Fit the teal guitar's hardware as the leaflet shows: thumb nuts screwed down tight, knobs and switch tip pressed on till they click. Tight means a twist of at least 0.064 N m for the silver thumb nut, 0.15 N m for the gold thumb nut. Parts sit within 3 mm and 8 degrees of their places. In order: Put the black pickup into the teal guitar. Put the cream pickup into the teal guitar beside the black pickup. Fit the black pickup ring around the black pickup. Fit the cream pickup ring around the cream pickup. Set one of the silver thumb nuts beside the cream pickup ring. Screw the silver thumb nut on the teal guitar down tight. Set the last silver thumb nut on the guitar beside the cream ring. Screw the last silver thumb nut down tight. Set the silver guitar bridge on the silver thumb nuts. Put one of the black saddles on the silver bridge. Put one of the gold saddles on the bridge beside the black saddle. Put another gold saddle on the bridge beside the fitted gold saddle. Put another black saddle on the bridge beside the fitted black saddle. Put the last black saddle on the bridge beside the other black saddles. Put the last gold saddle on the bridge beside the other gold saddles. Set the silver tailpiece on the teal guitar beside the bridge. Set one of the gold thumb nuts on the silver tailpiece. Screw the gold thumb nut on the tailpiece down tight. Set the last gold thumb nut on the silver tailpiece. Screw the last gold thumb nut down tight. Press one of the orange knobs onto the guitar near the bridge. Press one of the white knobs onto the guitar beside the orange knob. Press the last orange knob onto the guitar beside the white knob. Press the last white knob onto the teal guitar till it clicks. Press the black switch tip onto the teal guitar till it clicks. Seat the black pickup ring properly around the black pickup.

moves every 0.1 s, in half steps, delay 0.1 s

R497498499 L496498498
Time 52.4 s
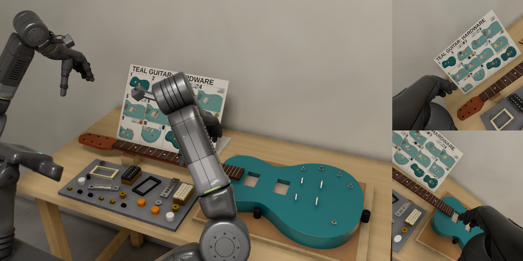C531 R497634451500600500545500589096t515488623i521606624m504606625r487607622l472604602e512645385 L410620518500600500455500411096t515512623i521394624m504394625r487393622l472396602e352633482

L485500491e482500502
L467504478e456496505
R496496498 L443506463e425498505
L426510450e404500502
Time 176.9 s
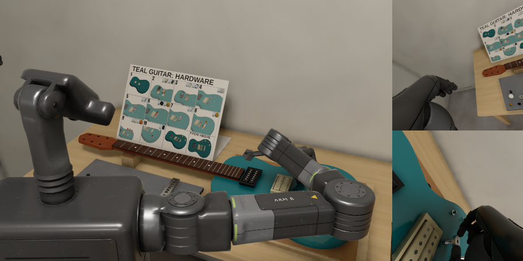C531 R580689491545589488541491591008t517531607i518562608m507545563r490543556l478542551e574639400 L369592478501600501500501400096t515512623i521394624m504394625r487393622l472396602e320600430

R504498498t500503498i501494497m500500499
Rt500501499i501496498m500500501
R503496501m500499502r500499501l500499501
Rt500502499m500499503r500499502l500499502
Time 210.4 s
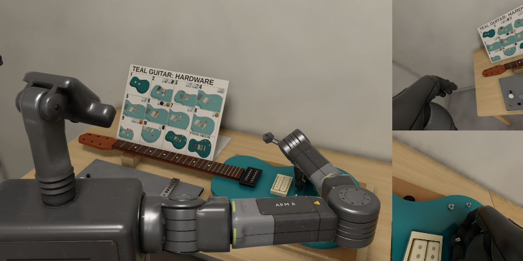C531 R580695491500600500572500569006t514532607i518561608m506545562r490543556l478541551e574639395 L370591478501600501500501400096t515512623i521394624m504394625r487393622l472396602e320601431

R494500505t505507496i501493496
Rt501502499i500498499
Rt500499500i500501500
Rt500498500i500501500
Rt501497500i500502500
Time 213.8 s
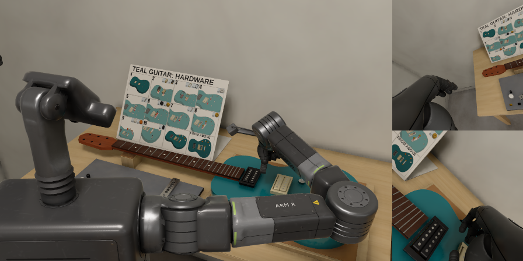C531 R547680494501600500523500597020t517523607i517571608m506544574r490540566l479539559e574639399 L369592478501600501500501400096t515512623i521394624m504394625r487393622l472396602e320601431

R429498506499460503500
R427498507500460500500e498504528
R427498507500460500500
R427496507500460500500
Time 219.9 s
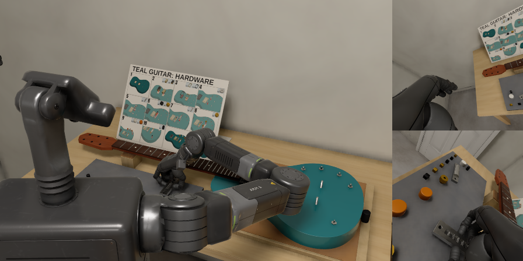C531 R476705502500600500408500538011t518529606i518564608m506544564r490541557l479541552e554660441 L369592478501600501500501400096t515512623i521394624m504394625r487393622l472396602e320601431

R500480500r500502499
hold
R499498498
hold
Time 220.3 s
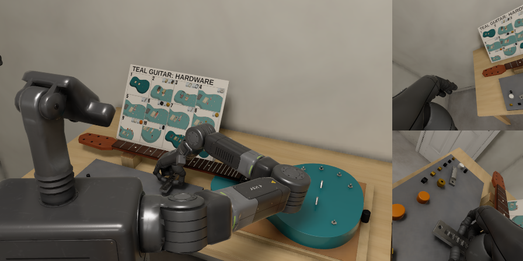C531 R476702502500600500408500538011t518529606i518564608m506545563r490542556l478541551e554659441 L369592478501600501500501400096t515512623i521394624m504394625r487393622l472396602e320601431

hold
R501476497
R501450497
R505424497
R513414496
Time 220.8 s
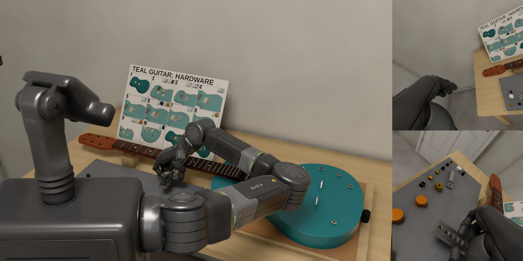C531 R476696502500600500408500538011t518529606i518564608m506545563r490543556l478541551e554657442 L369592478501600501500501400096t515512623i521394624m504394625r487393622l472396602e320601431

R539418490
R568432484
R592460479
R603484479501500502500e544480436
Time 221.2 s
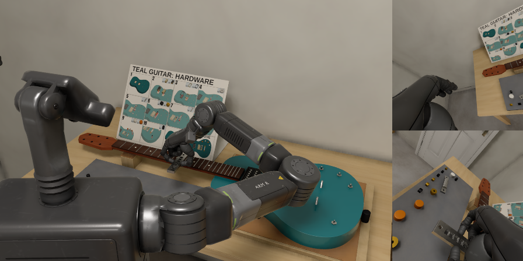C531 R485681500500600500408500538011t518529606i518564608m506545563r490543556l478541551e558651439 L369592478501600501500501400096t515512623i521394624m504394625r487393622l472396602e320601431

R608496479e544482430
R608498479e537484431
R607498477e529484437
R607498477
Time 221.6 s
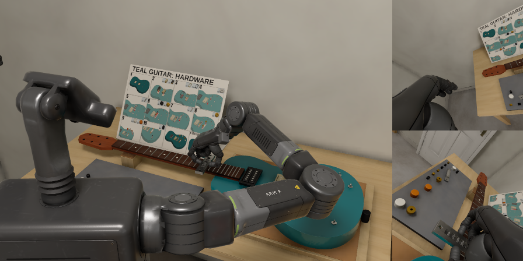C531 R504680496499600501408499538011t518529606i518564608m506545563r490543556l478541551e567648425 L369592478501600501500501400096t515512623i521394624m504394625r487393622l472396602e320601431

R607498477
R605498478
R605498478
R606498479
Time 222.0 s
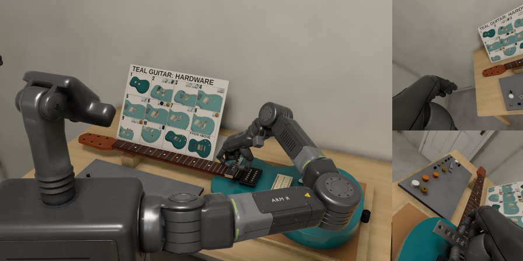C531 R529680491499600501408499538011t518529606i518564608m506545563r490543556l478541551e571645413 L369592478501600501500501400096t515512623i521394624m504394625r487393622l472396602e320601431

R606498479500502500500i502492496
R606496479
R607496477498500501500
R603498479
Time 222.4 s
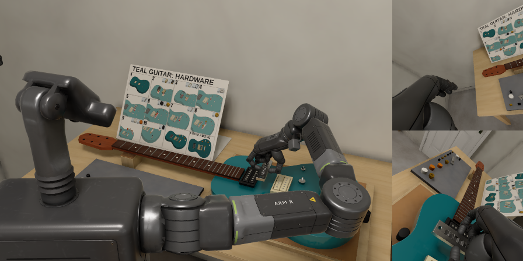C531 R551680487498600501408498539011t518529606i518564608m506545563r490543556l478541551e573642405 L369592478501600501500501400096t515512623i521394624m504394625r487393622l472396602e320601431

R595502480
R582506482
R565518486
R545528491
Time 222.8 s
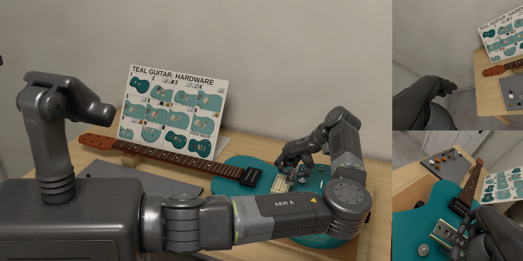C531 R568681483498600500408498539011t518529606i518564608m506545563r490543556l478541551e573642404 L370592478501600501500501400096t515512623i521394624m504394625r487393622l472396602e320601431

R522532496
R507528496
R499518498
hold
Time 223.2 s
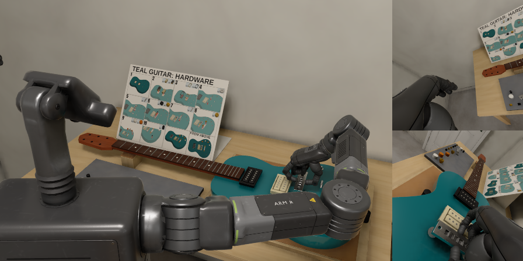C531 R574688482498600500408498539011t518529606i518564608m506545563r490543556l478541551e573643405 L370592478501600501500501400096t515512623i521394624m504394625r487393622l472396602e320601431

hold
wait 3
R496496500
hold
hold
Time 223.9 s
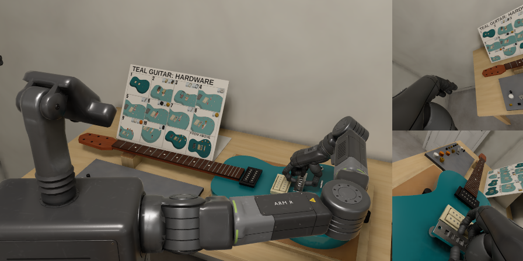C531 R574688482498600500408498539011t518529606i518564608m506545563r490543556l478541551e573643405 L370592478501600501500501400096t515512623i521394624m504394625r487393622l472396602e320601431

hold
R498500501502504499500
R498504501501508497500
R497504499501506497500
R497504499
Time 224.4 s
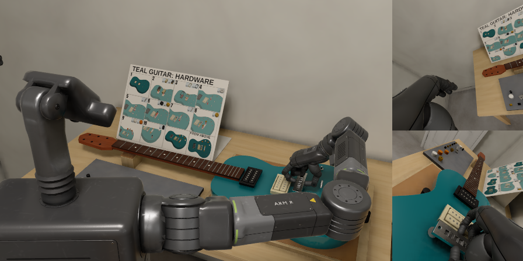C531 R574689483499600501409499541011t518529606i518564608m506545563r490543556l478541551e573643404 L370592478501600501500501400096t515512623i521394624m504394625r487393622l472396602e320601431

R497506499
R497508499
hold
hold
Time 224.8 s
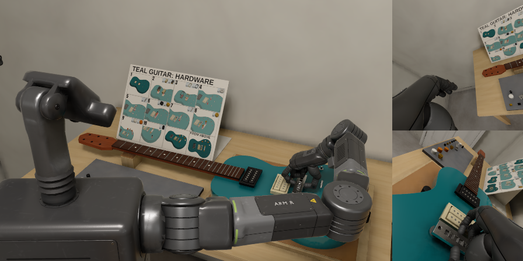C531 R574691482499600501409499542011t518529606i518564608m506545563r490543556l478541551e574643403 L370592478501600501500501400096t515512623i521394624m504394625r487393622l472396602e320601431

hold
R497500499
R500504500
R500506500
R497506499t500505499i500494497
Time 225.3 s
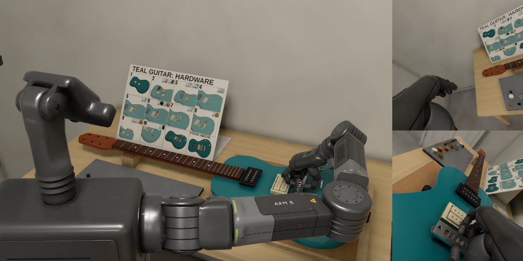C531 R574692482499600501409499542011t518529606i518564608m506545563r490543556l478541551e574643403 L369592478501600501500501400096t515512623i521394624m504394625r487393622l472396602e320601431

Rt500502500i500498499
R497500499t500499500i500501500
Ri501502500
Rt500498499i500502500
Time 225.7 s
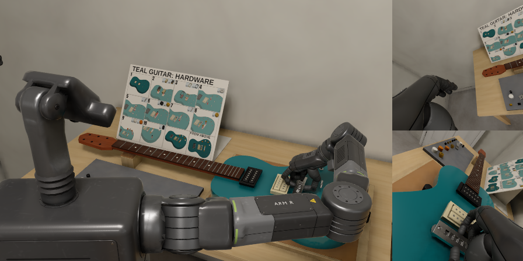C531 R574693482499600501409499542011t518528607i518564608m506545563r490543556l478541551e574643403 L369592478501600501500501400096t515512623i521394624m504394625r487393622l472396602e320601431

Rt500497500i500503500
Rt499496500i499504501
Ri500505501
hold
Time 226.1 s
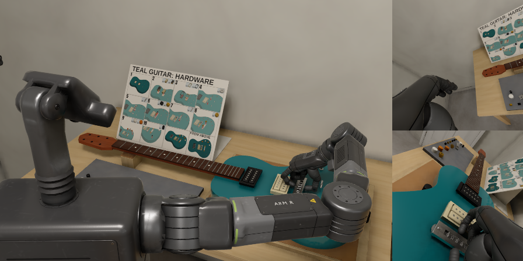C531 R574693482499600501409499542016t518525607i518567607m506545563r490543556l478541551e574643403 L370592478501600501500501400096t515512623i521394624m504394625r487393622l472396602e320601431

hold
Ri500503500
R497496499
R497490499
R497482499
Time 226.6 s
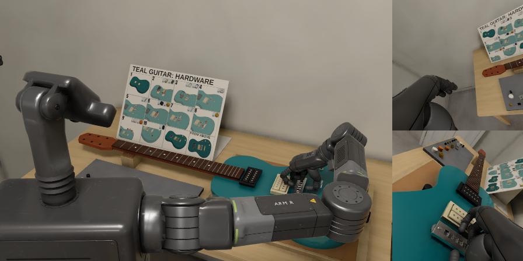C531 R574693482499600501409499542020t517523607i518571607m506545563r490543556l478541551e574643403 L370592478501600501500501400096t515512623i521394624m504394625r487393622l472396602e320601431

R497476499i499499500m500499503r500499502l500499501
R497474499m500499507r500499504l500499503
R500472500t500501500m500498507r500497505l501498507
R500480500i500499500m500500506r500499506
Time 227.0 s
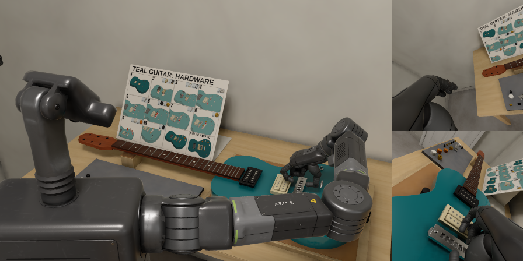C531 R574688482499600501409499542019t517523607i517571608m506544568r490542559l478540553e574642403 L370592478501600501500501400096t515512623i521394624m504394625r487393622l472396602e320601431

Rm500500505l500500503
Rr500500504l500500502
Rr500500502l500500502
Rr500500502
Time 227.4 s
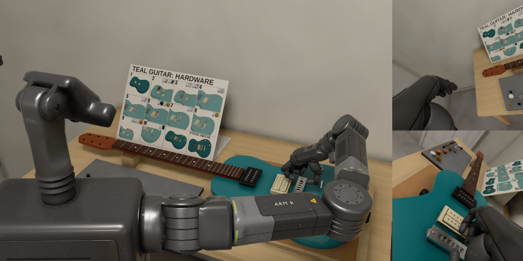C531 R574687482499600501409499542018t517524607i517570608m506543574r490540565l479539558e574642403 L370592478501600501500501400096t515512623i521394624m504394625r487393622l472396602e320601431

R493488499r500500501
R482468500
R459460498t500505500i500495500
R426468498t500501500i500499500
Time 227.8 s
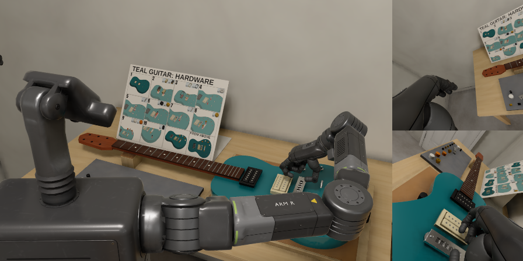C531 R572683482499600501409499542017t517524607i517570608m506543574r490540566l479539559e574642403 L370592478501600501500501400096t515512623i521394624m504394625r487393622l472396602e320601431

R401482497501500502500t500503499i500497499m500500499r500500499l500500499
R388490499t500502499i500498500m500500501r500500501l501500500
R384496499502500504500t500501499i500497499m500501500r499500500
R384498499502500504500t500499500i500499500m500500501r500500501l500500501
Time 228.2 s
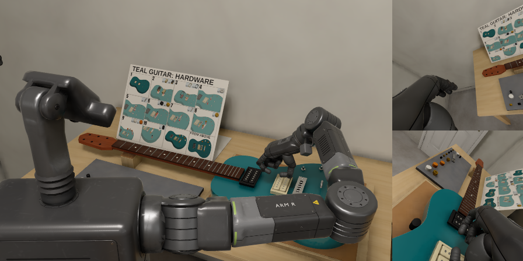C531 R552680482499600501409499542012t517528606i517566607m506543574r490540566l479539559e574640399 L369592478501600501500501400096t515512623i521394624m504394625r487393622l472396602e320601431

R381498498t501500500i500499500
R382498500502500504500t501503499i501496499m500500498r500500498l500500499
R384498499502498504500t500501500i500499500m500501500r500500499l501500500
R384498499502498504500t500503499i500497499m500500499r500500499l500500499e496512533
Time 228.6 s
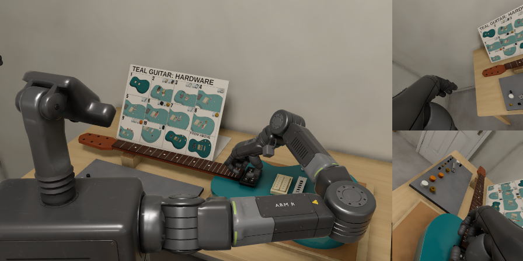C531 R531680482498600502409497542011t518528606i518565607m506543574r490540566l479539559e574640400 L369592478501600501500501400096t515512623i521394624m504394625r487393622l472396602e320601431

R384498499502500504500t500499501i500502501m500500501r500500501l500500501e494512538
R384498499502500504500m500500501e489518550
R383500497i500502501e486522558
R384498499500500504500e481522565
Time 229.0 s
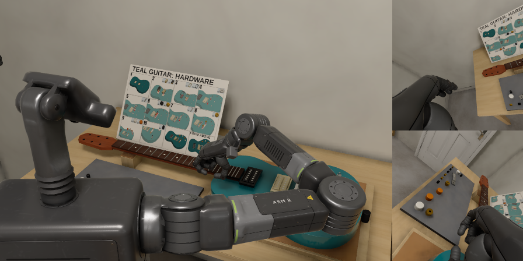C531 R505680482495600503409495541010t518529606i518565607m506544574r490540566l479539560e573644409 L369592478501600501500501400096t515512623i521394624m504394625r487393622l472396602e320601431

R384498499502500504500e473522573
R384498499502500504500e467524578
R383500497e461522584
R384498499502500504500
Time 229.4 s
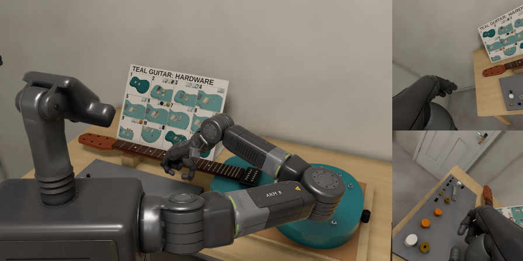C531 R484680482494600503409493541011t518529606i518565608m506544574r490540566l479539560e567648423 L369592478501600501500501400096t515512623i521394624m504394625r487393622l472396602e320601431

R384498499
R385498496502500504500
R387504497502500504500
R390518498
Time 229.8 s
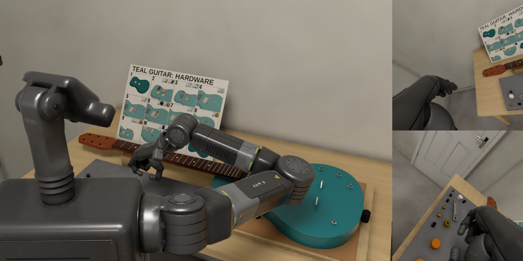C531 R457680482492600504409491541011t518529606i518565608m506544574r490540566l479539560e556652442 L369592478501600501500501400096t515512623i521394624m504394625r487393622l472396602e320601431

R408540498
R438564497
R470576499501500502500e483540502
R492574497e499534489
